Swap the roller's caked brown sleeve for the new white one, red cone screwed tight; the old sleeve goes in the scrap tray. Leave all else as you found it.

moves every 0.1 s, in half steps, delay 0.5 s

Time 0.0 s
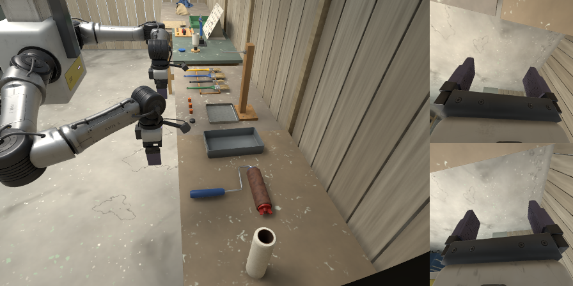C538 R457634403500600500514500401094e391598355 L449629495500600500514500401094e430590574

hold
B500496500
B500486500
B500473500
B500460500
B500450500
B500443500
B499438500
B499436501
B500439501
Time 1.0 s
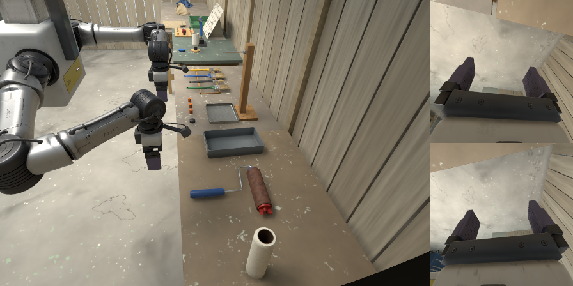C538 R458634393500600500514500401094e393598344 L450629485500600500514500401094e432590564

B500444500
B500453500
B500464500
B500476500
B500489500
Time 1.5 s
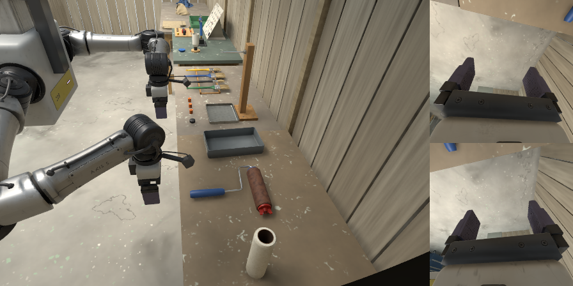C538 R463634360500600500515500401094e398598312 L454629452500600500515500401094e436590531

B500498492
B500501475
B500501458
B500500447
B500499446
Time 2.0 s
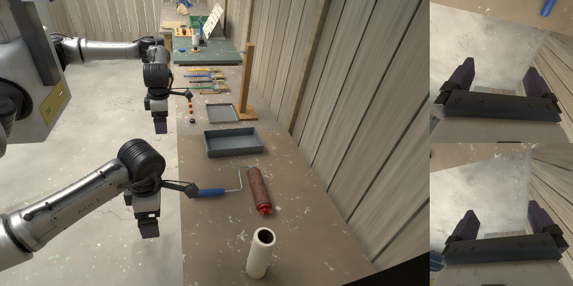C538 R466634342500600500515500401094e400598295 L457629434500600500515500401094e439590514

B500499455
B500500471
hold
hold
hold
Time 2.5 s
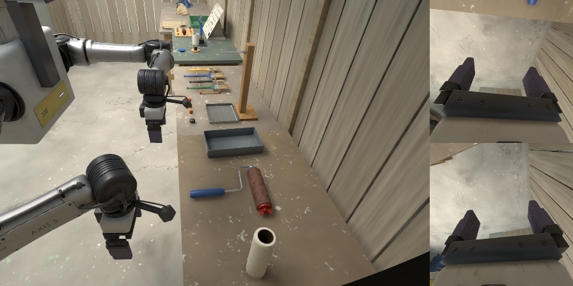C538 R450634326500600500500500400094e378598288 L455629418500600500500500400094e449590499

hold
hold
L517512498500498496468
L536526495500496491500
L556544491500496487500
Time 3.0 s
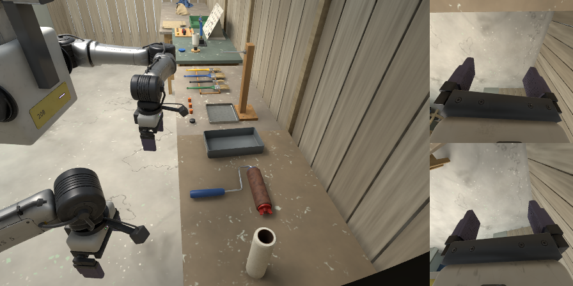C538 R444634321500600500495500400094e370598287 L454629413500600500495500400094e452590494

L575556488500494482500
L587564486500492479500
L592566486501492477500
L592568486501492477500e495522473
L592568486499492476500e495526464
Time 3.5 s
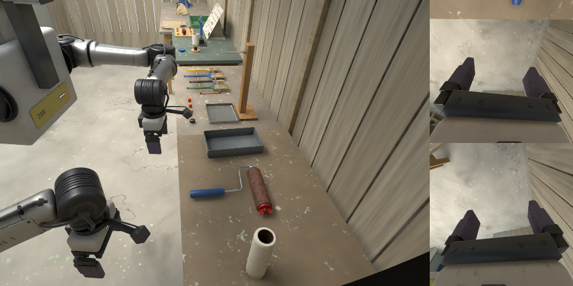C538 R444634321500600500495500400094e371598287 L461634412506600500497500400094e452592493

L592568486499492476500e492532459
L590568487500494478500e489532454
L580570489500494482500
L569572493501496484500
L546564498500498491500
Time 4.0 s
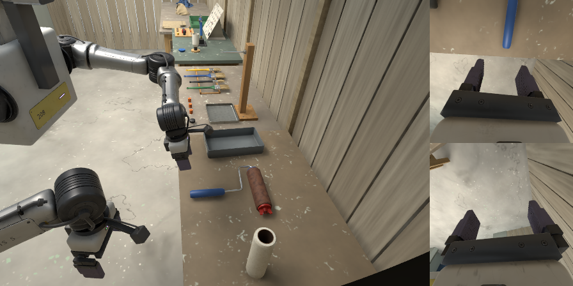C538 R444634321500600500495500400094e371598287 L485652408525597502504501400062e451599485

L527548499
L513524500
L504508500
hold
hold
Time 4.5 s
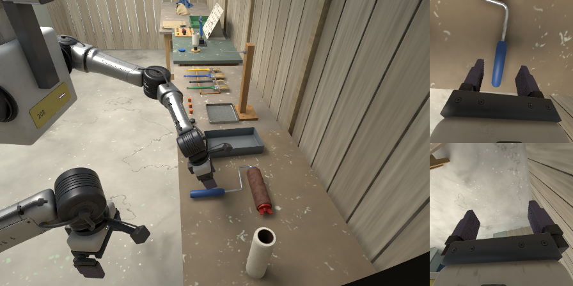C538 R444634321500600500495500400094e371598287 L505670406538592504509500400062e447610473

L508518503
L518536504499498498500
L521550505
L522552504
L519544501
L513530500
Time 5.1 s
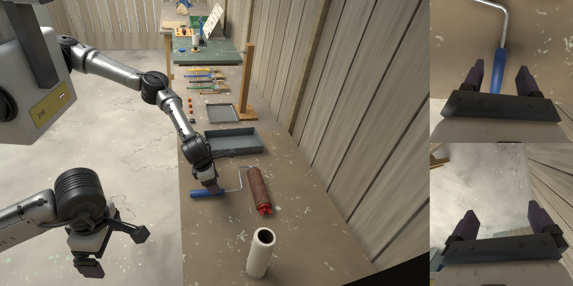C538 R444634321500600500495500400094e370598287 L506674406539592503509500400062e446612471

L507516501
hold
hold
hold
L500500500502500499460
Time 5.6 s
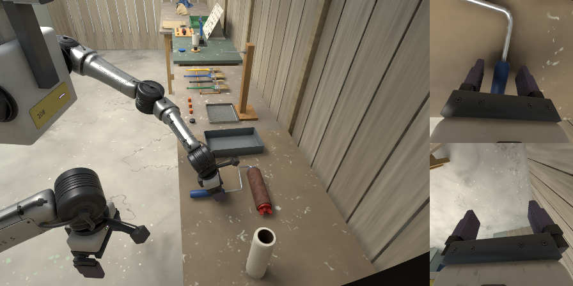C538 R444634321500600500495500400094e371598287 L512686407539592503510499400062e441619462

L500500500500500500460
L500500500500500500460
L500500500500500500460
L500500500500500500460
L500500500500500500460
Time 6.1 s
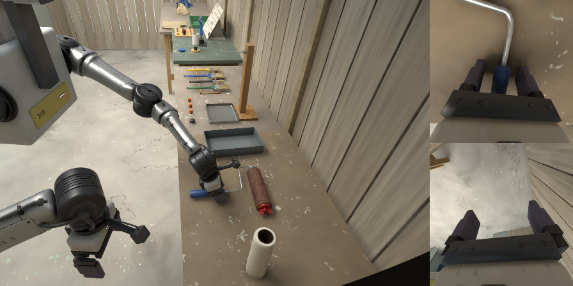C538 R444634321500600500495500400094e370598287 L512687407539592504510500400062e440620461

hold
hold
hold
hold
R510494515500500500461 L499494498490500498500
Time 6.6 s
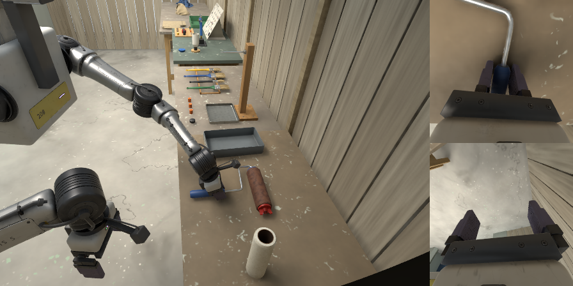C538 R444634321500600500495500400094e370598287 L512687407539592504510500400028e440620461

R522486534 L501484497477500499500
R540478558500502500500 L504472498460502496500e532492592
R551470575 L503462496446504497500
R557466583500504500500 L496458500439506496500
R558464585e597496544 L488454502437506497500
R557464587500502500500e589466541 L477450508436508498500
R557464587500502500500e588450547 L467446515436510498500
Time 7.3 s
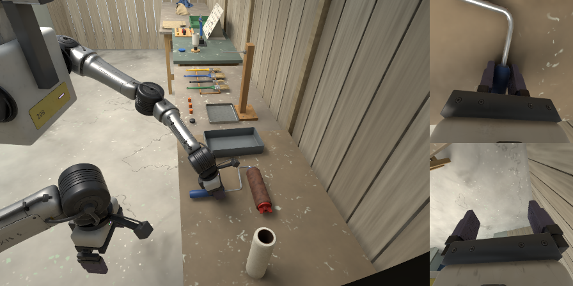C538 R447632326500600500494500400094e378601289 L512685406540591494510489401028e444619472

R559466587500504500500e584450553 L459446526438510499500
R560470588e580448557 L452450530437512501500
R555482584502502499500e570458556 L451456530440512502500
R553492579502504499500e563478560 L451464530445510502500e454554572
R553498579 L449464531446510504500e429588551
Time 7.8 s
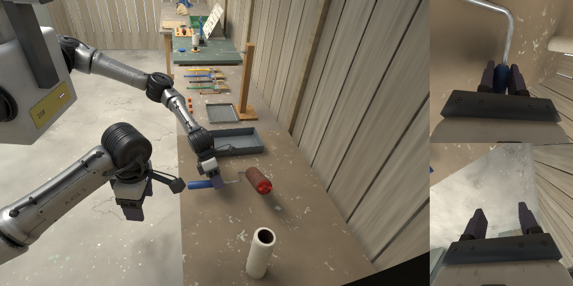C538 R462623348500600500492500400055e403598301 L509674407541573445503438421028e445625503

R555504584500502500500 L446460535444512505500
R559506587499502498500 L442462544446514506500
R561506590499502498500 L434472551457514504500
R563504594500504500500 L437490549474512502500
R563504594 L453508536488510499500
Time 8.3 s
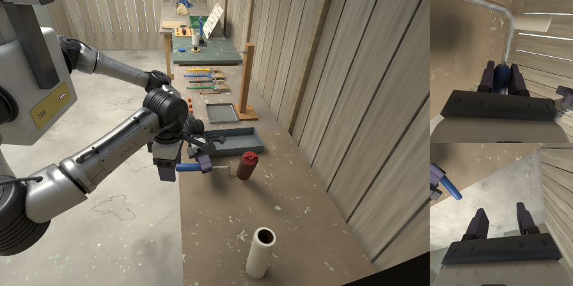C538 R478617371500600500488500401055e423589317 L496662415533534412498407463028e433638524

R563506594501502497500 L474514518496508497500
R564506591501502497500 L490508503
R563506589499504498500
R559504587
R551504575500502500500
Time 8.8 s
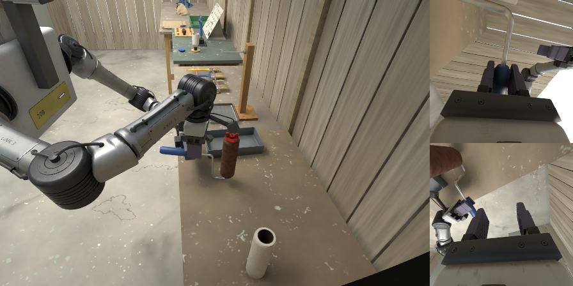C538 R494619395499600500486500401055e438588342 L480656427521501402501400499028e411659530

R538504555
R524502533
R511500512501500497500
hold
hold
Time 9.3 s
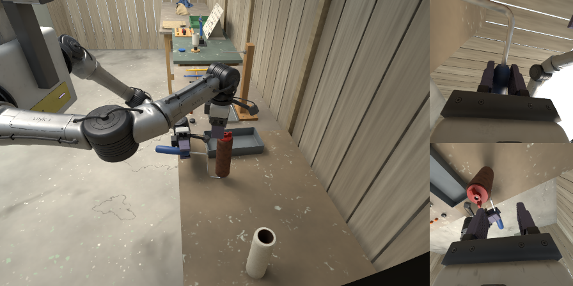C538 R510620419500600500483500401055e445586375 L477657429518499402499400500028e410660530

hold
R499516503502494499500
R497534506504490500500e501516488
R497546506503492501500e501522493
R498544505502496499500e502522495
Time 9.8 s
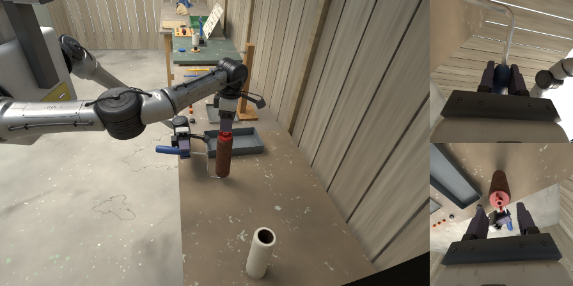C538 R514620425500600500483500402055e445585383 L477658429518500402499400500028e410660530

R500538504
R500530500
R500516500
hold
hold
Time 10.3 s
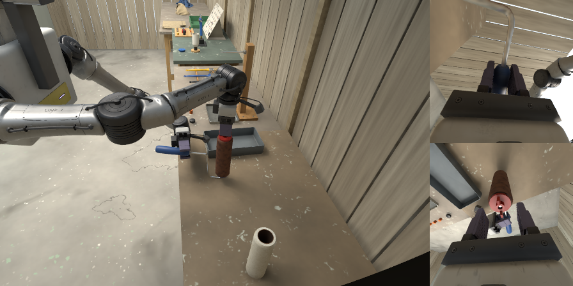C538 R514627426500600502488502401055e446589381 L477658429518500402499400500028e410660530

hold
hold
R500500500500500500460
R502500499500500500460
R502500499500500500460
hold
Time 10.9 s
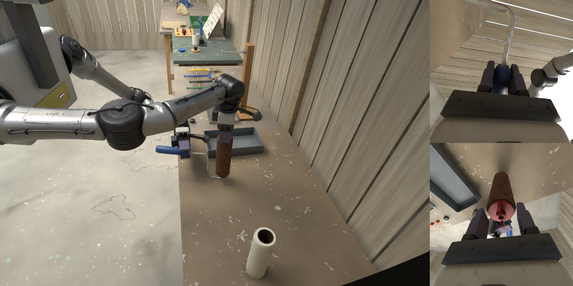C538 R514633427501600502488502401055e446592380 L477658429518500402499400500028e410660530

R500500500500498500460
R500500500500498500460
R500500500500500500464
hold
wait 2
R500500500500476500500
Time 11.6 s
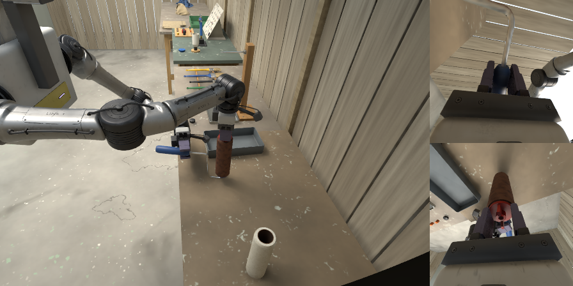C538 R514633427501600502489502401026e446592381 L477658429518500402499400500028e410660530

R500500500499432498500
R500500500499402498500
R500500500499392498500
R500500500499390498500e501494502
R500500500499388498500
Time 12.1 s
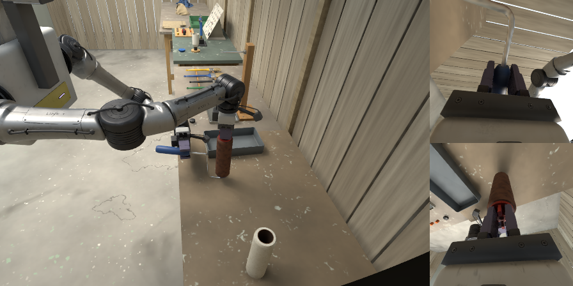C538 R514633427501600502495503400017e446592381 L477658429518500402499400500028e410660530

R499500498499390498500
R499500498499392498500
R499500498499392498500
R500500500498390496500e503492501
R500500500498390496500
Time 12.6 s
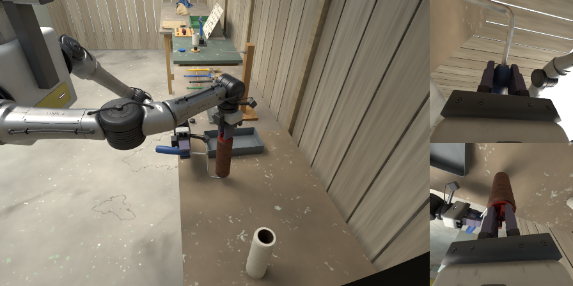C538 R514633427501600503580501439016e446591381 L477658429518500402500400500028e410660530

R502500499499392498500
R502500499499392498500
R502500499499390498500
R500498500499390498500e496494497
R500498500499392498500
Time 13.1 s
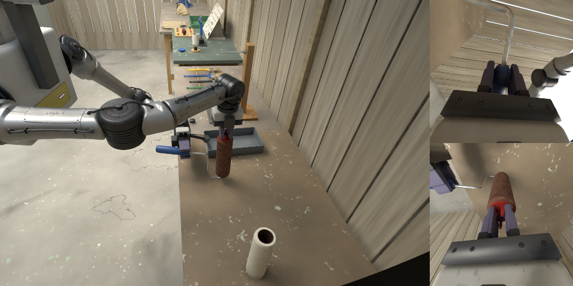C538 R514633427501600502593499536016e446591380 L478658429518500402500400500028e410660530

R500498500499390498500
R502498499499390498500
R502498499499416498500
R502500499500460500500
hold
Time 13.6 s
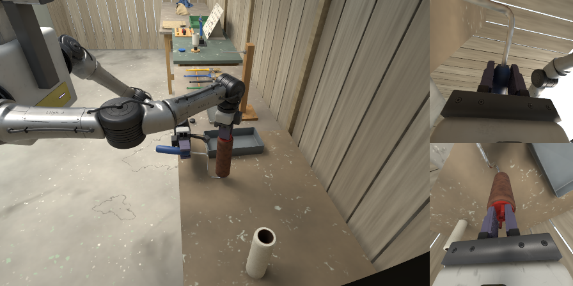C538 R514633427501600502519498598016e446590381 L478657429518500402500400500028e410660530

R500500500500498500500
hold
hold
R500500500501504502538
R500500500501508502500
